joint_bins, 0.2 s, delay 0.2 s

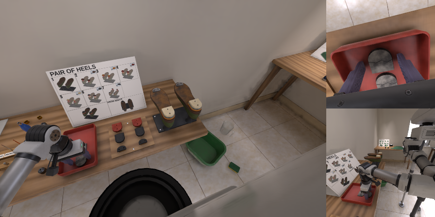R joints -100 84 95 122 98 89 158, 557 256 21, 0 0 -100, 0 100 0, 64. Torso joints 600. Base. Camera 242 -27 608, 60 -23 -76, -35 -94 0

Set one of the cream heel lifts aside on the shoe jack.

128 136 115 131 114 134 126 149 128 128 128 128
